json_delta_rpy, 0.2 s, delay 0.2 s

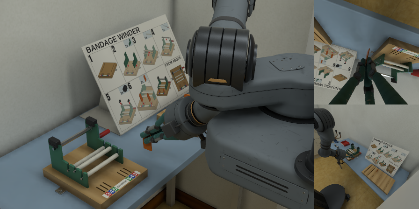R 466 -47 93, 76 0 -64, -56 50 -66, 6. Base. Camera -183 723 766, 54 -68 -49, -78 -62 0

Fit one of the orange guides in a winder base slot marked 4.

{"arm": {"position": {"x": -1.0, "y": 47.6, "z": -0.9}, "rotation": {"roll": 0.3, "pitch": 0.6, "yaw": 0.1}, "grip": 0.00}}
